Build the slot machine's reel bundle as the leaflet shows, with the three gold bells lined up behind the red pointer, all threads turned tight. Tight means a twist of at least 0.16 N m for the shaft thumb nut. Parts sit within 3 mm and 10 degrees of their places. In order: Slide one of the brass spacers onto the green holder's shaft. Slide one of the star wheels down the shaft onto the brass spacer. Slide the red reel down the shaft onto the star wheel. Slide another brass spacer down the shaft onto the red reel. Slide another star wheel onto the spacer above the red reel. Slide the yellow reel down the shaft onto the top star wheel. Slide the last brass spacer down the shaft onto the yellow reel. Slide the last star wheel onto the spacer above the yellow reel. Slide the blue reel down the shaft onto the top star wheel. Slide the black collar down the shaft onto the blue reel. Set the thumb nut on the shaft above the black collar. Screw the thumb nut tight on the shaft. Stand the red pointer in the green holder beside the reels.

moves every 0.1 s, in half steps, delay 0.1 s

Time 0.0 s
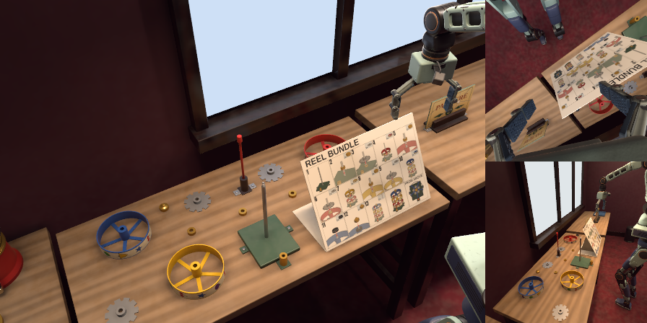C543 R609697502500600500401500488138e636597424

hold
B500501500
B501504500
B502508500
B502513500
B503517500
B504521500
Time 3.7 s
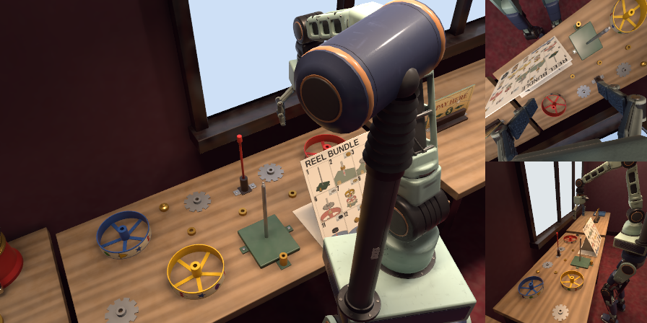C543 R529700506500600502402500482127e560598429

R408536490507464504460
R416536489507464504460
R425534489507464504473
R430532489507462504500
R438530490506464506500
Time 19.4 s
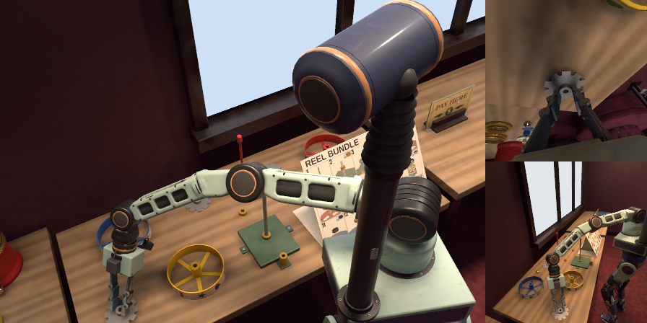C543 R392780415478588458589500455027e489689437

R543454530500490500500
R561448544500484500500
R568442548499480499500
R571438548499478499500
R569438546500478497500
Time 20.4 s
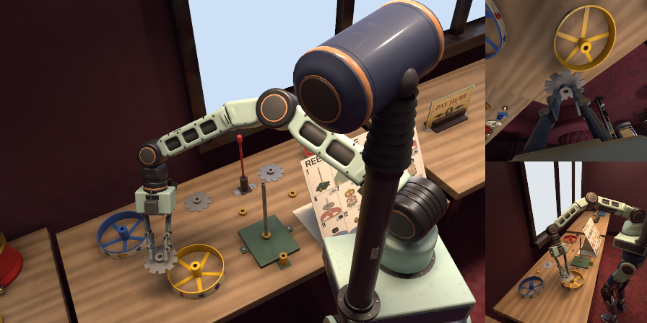C543 R425749437495588452600501492027e509656462

R570432542499464499500
R570434542501464499500
R572436538501464499500
R576436539499464499500
R576438542499464499500
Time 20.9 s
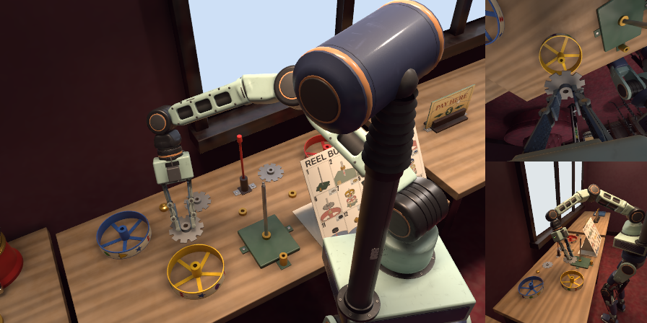C543 R445731448511588454597501524027e519645467

R579444542499466499500
R582446542499468499500
R585452542500472497500
R587458542500474497500
R589466540499476499500
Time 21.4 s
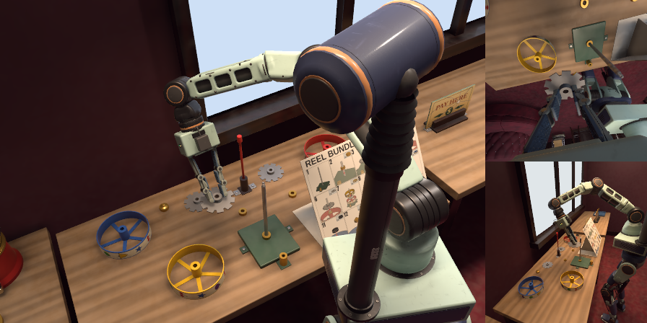C543 R467716459524588459586500551027e532635469

R590474542499478499500
R593484541500478500500
R589494537500482500500
R567506528500486497500
R540512519500490497500
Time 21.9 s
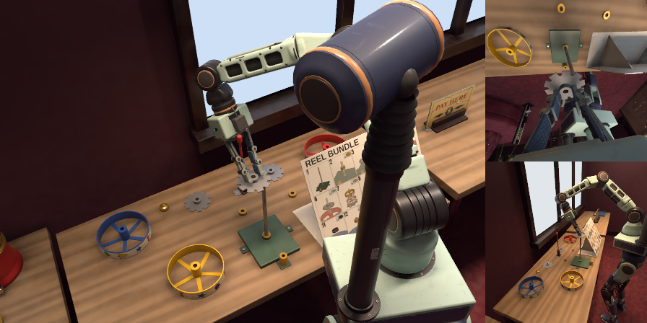C543 R492712470531588464575501567027e549625470

R519512509
R510506504
hold
hold
hold
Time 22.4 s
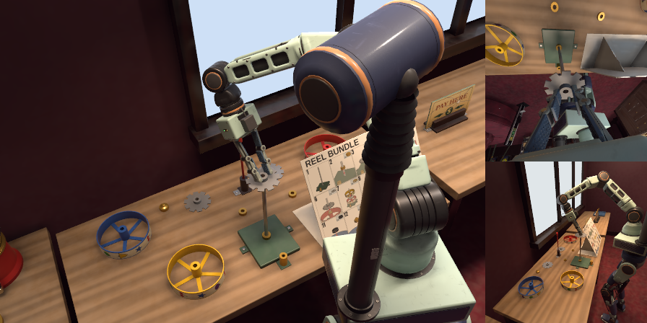C543 R496714472533588465572500569027e552625470

R500508500
R500518500
R500526500
R500528500
R501530501e500514514
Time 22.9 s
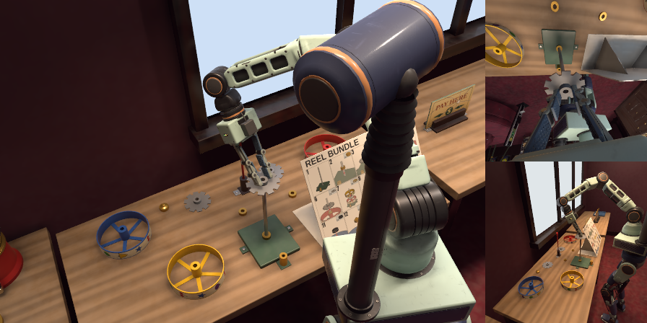C543 R496718472533588465572500569027e552626472

R501532501
R500544500
R499558499
R500572500
R499580501
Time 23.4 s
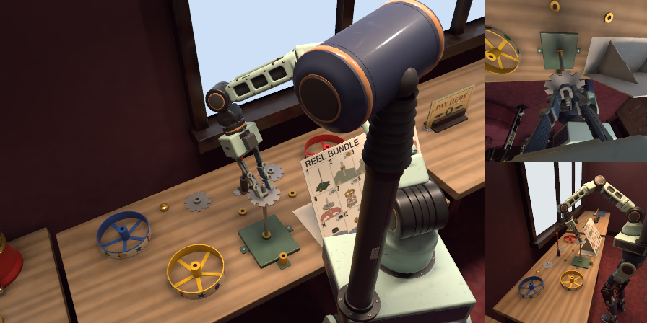C543 R496731472533588465572500569027e550632476

R500582500
R500582500
R500582500
R499580501
R499580501
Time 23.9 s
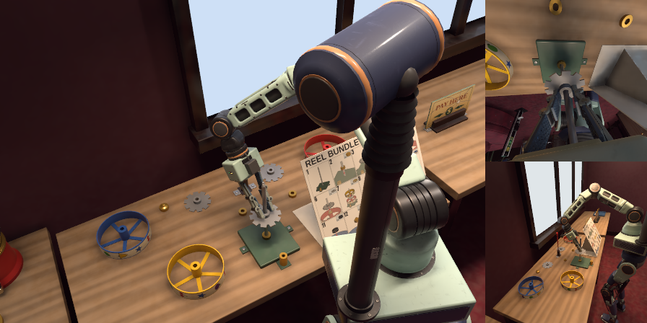C543 R496755472533587465572500569027e545644482

R500578500
R500566500
R500552500
R499536501
R500526500
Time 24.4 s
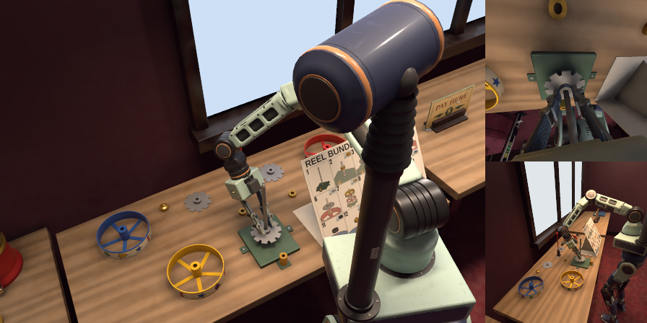C543 R496773472533588465572500569027e541656485

R500512500
hold
hold
R500500500500500500515
hold
hold
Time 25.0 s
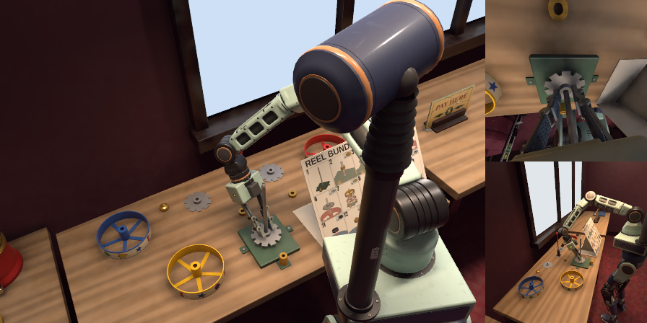C543 R496775472533588465572500569028e540658485

hold
hold
hold
R496490504500500500518
R489470512
R479448519500502500500
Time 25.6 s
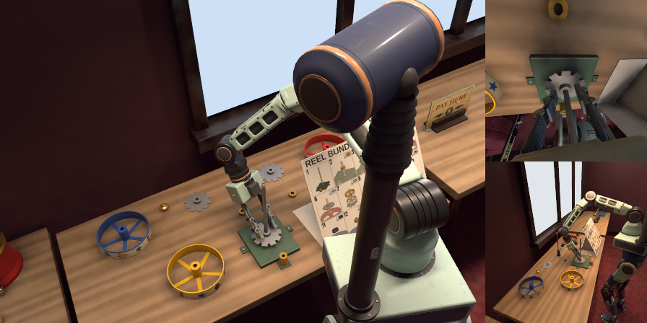C543 R496775472533588465572500569045e540658485

R470428526500506500500
R465416531500514500500
R464412532500522500500
R471408539500528500500
R483408544500530500500
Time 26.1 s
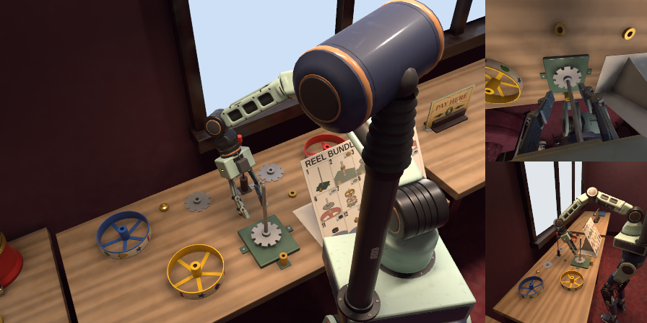C543 R488755479529588462579500561060e540650483

R503416552499534499500
R526428560499536499500
R541448564500536500500
R551466562500536500500
R557478559500536500500
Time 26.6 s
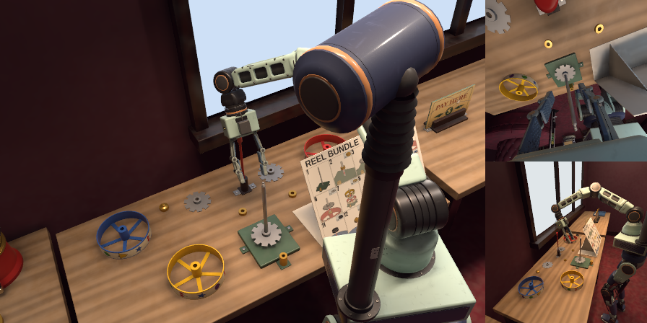C543 R491734494516588455594500533060e550642482

R558488555499536499500
R556496551499536499500
R555500549500536500500
R554504548500536500500
R554508545500536500500
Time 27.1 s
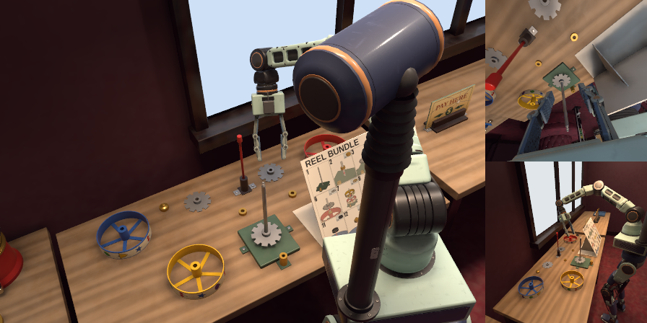C543 R506731509499588452600500499060e565640484

R551512545500534500500
R551512543500534500500
R549514544500536500500
R552516544500536500500
R551518545501536499500
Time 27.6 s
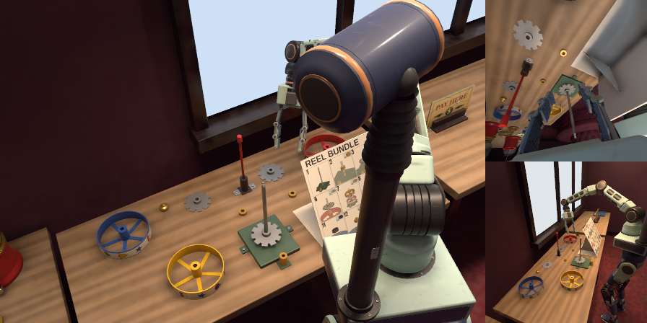C543 R520734521483588455594500465060e578641485

R551518545501536499500
R551522545500536500500
R554526548500536500500
R555528550500536500500
R558530552501536499500
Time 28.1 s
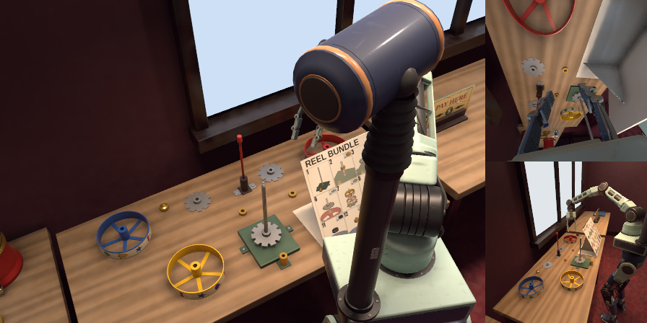C543 R535739534469588463576500435060e588644485

R561536555501536499500
R561540558501536501500
R564544561501534501500
R567548563500534500500
R563554565501532499500
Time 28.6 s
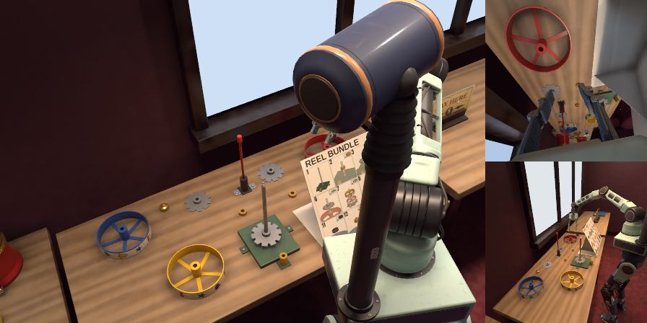C543 R552749549458588476550500414060e597653487

R560558562501530499500
R549554552501524499500
R532546539501518499500
R516532524501512499500
R507516513503506500500
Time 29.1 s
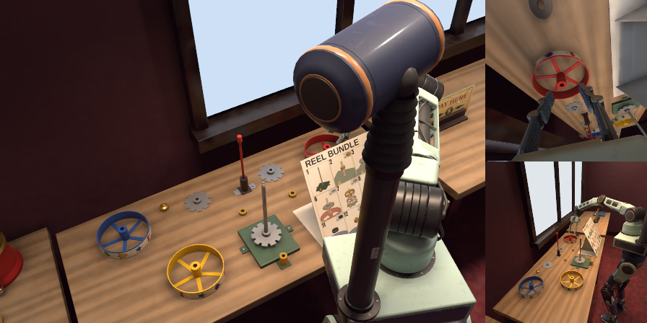C543 R566764564454588486527499404060e599671491

R503506506
R501502501500502500500
hold
hold
R493508499
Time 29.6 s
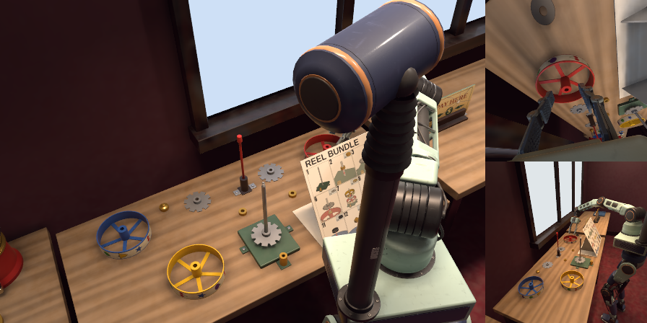C543 R567766566453588489524500403060e599674492

R487518499
R480530498
R476538496
R476536494
R482530496500500500492
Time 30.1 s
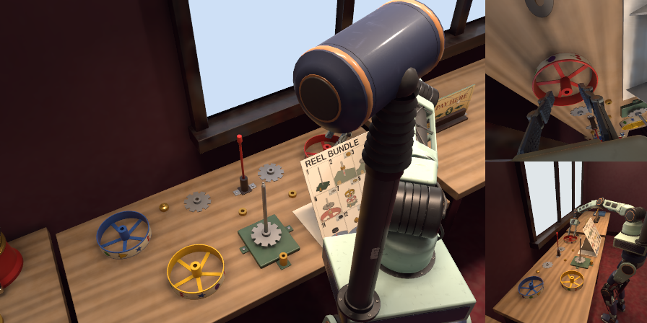C543 R563772565453588488524500403060e597677492

R487524499
R490520499
hold
R499502499
hold
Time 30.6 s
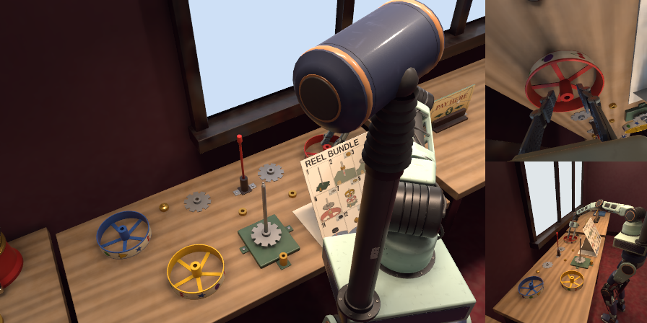C543 R560778565453588488524500403053e596680493

R500500500501500499460
R500500500501500499460
R500500500500500500460
R500500500499500501460
R500500500500500500465
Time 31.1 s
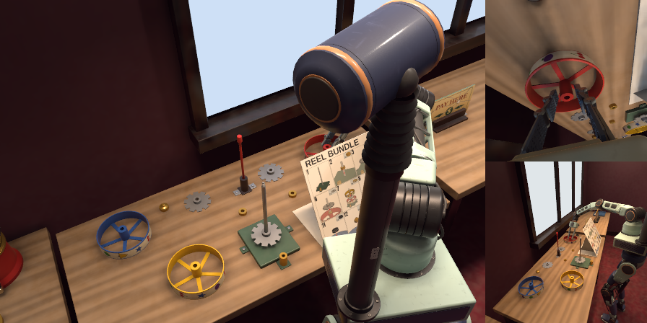C543 R560778565454588489524500403035e596679493

hold
R500496500
R497480500500502500500
R493460502500506500500
R480444501500518500500
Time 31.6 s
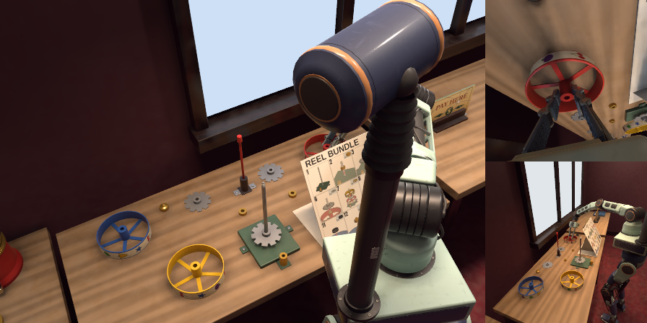C543 R559777565454588489523500403030e596678493

R465436500500530500500
R456434497500536500500
R456436494499536499500
R456438494497536500500
R456442494500536500500
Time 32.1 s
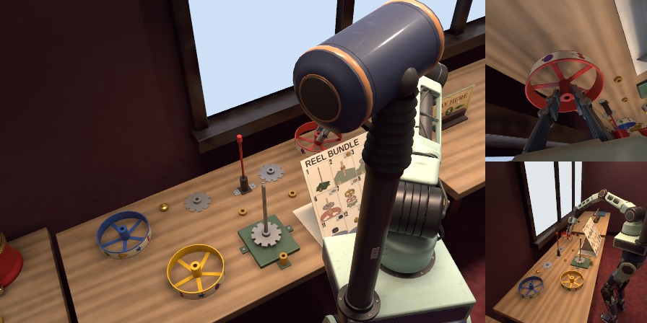C543 R550760564454589502496500400030e597655488

R457444493499536499500
R460446493499536499500
R463450492499538499500
R464454491497538497500
R466454490497536497500
